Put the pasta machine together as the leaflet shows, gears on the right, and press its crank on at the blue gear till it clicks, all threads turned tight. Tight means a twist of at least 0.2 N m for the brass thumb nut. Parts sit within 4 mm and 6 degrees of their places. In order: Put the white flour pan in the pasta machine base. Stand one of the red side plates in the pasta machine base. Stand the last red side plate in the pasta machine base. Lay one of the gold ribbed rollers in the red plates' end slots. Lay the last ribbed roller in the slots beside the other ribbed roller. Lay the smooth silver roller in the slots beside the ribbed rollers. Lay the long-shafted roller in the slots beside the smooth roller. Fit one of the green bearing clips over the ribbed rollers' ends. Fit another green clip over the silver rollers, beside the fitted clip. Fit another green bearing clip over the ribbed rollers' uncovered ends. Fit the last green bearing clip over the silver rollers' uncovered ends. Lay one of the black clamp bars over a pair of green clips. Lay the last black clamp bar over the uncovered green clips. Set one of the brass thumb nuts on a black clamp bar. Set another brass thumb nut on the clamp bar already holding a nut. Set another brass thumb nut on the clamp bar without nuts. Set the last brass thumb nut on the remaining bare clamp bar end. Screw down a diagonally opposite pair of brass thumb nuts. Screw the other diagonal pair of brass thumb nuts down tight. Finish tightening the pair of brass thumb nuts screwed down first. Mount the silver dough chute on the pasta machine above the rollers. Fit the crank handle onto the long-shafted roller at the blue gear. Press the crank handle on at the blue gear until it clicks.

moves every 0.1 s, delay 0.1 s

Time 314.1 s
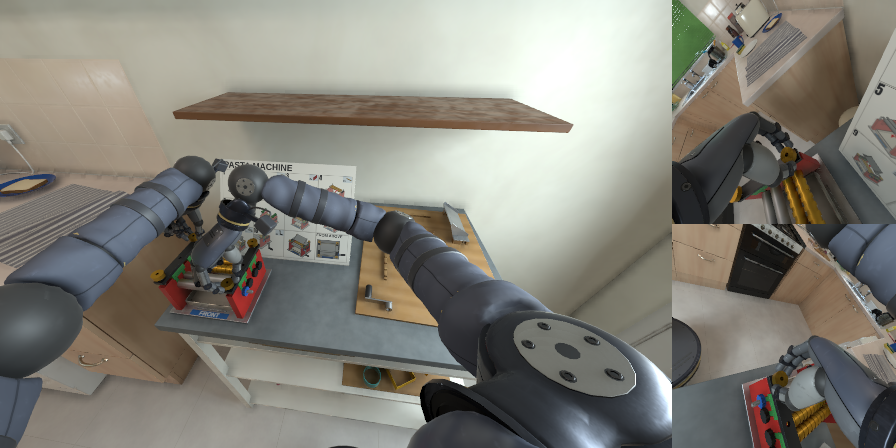C539 R438598327500600500422500438019t516529624i524563625m506564625r490540560l479539555e529577343 L401598365500600500598500480019t515471624i524438626m506437626r490460561l479460555e415555279 E467539

Rt499510497l500501498 Lr500499497l500500498
Rt499511497i499497499m500496498r500501498l500501498 Li499505498m500505498l500500498
R499499499500501500500t499512497r500501498l500501498 L500500499500501500500t500490497r500499497l500500498
R499499499500510500500 L500500499500509500500l500499498
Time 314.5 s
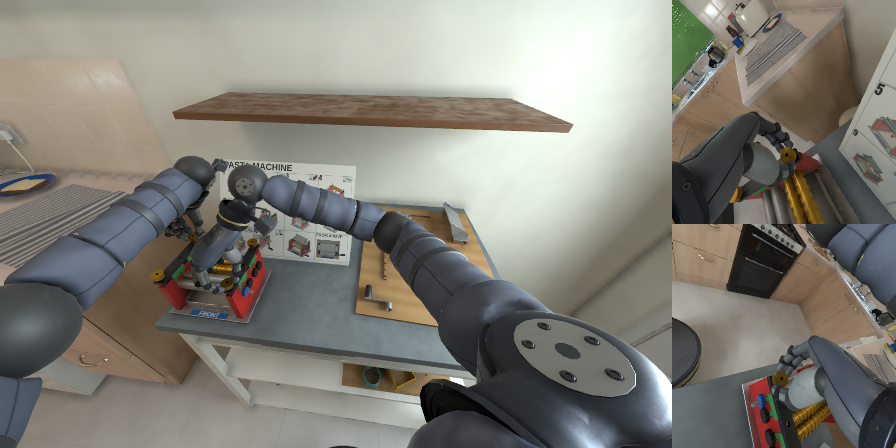C539 R438598327500600500422500438019t515530624i524563625m506564625r490541558l479541552e529577343 L401598365500600500598500480018t515471624i524439625m506437625r490459558l479460553e415555279 E467539

R499499499500521500500r499501499l500501499 L499499499500521500500m500506498r499499499e471498486
R499499499501535500500r499502499 L499499499500535500500t500490498r499499499l500499499
R498499499501547500500 L499500499500546499500t500489498r500499499
R499499499500552500500 L499500498500552499500t500488497r500498499l500499500
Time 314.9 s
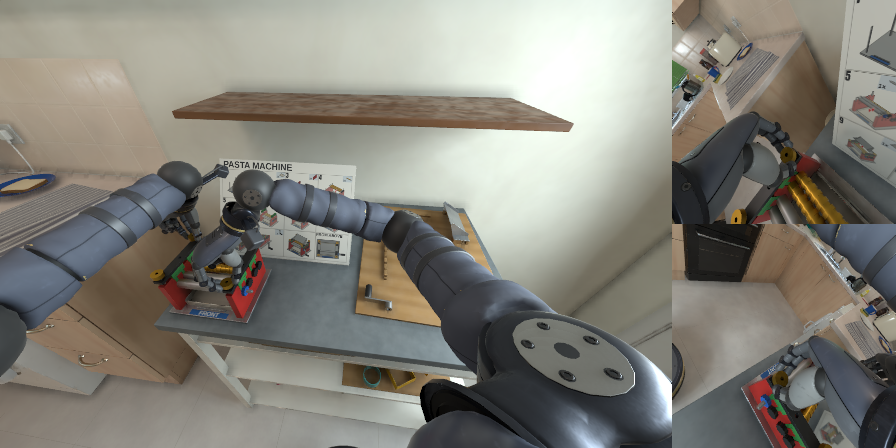C539 R438598327501600500402501483019t514530624i523563625m506564625r490543556l478542551e534577344 L401598365500600500577500436018t515471624i524438625m506438626r490458556l478459551e399555271 E467539

R499499499500552500500 L499500498500553499500i499506499e467507472
R499499500500550500500 L499500499500550499500t499489497
R499499500500547500500 L499500499501547499500
R499499500501540500500t501506499i500498500m500497499 L499500499501540499500t499494499i499504499m500504499
